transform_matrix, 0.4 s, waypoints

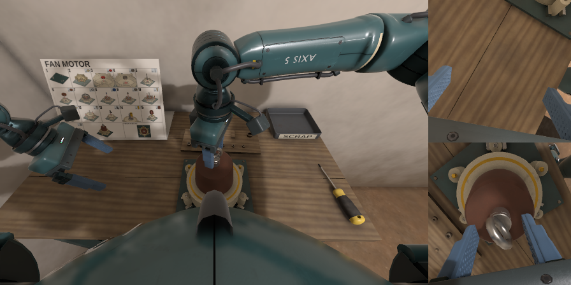R 337 0 193, 0 0 -100, -93 36 0, 52. L 334 290 141, 11 -44 -89, -96 -28 2, 110. Base. Head 0 49. Camera 108 0 491, 66 0 -75, 0 -100 0
right matrix: -0.362 -0.932 -0.004 0.337 -0.932 0.362 -0.001 0.000 0.003 0.003 -1.000 0.193; gripper: 0.052
left matrix: 0.261 -0.959 0.115 0.334 -0.851 -0.284 -0.442 0.290 0.457 0.018 -0.889 0.141; gripper: 0.110
base: 0.000 0.000 0.000
head: 0.001 0.849

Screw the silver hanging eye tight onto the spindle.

right matrix: -0.358 -0.934 -0.005 0.338 -0.934 0.358 -0.001 0.000 0.002 0.004 -1.000 0.192; gripper: 0.012
left matrix: 0.261 -0.959 0.114 0.334 -0.851 -0.284 -0.442 0.290 0.457 0.018 -0.889 0.141
